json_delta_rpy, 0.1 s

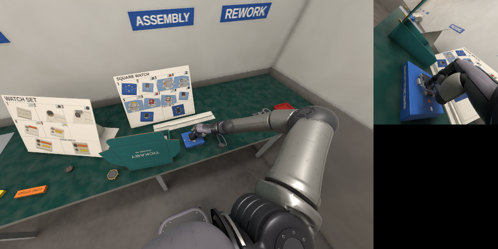R 473 -185 41, 25 42 -88, 44 76 48, 0, tips 17 37 68, 14 41 105, 5 36 62, -9 34 56. Base. Head -19 51. Camera 118 -27 615, 60 -20 -78, -32 -95 0

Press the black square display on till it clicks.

{"arm": {"position": {"x": 0.3, "y": 0.3, "z": 2.4}}}
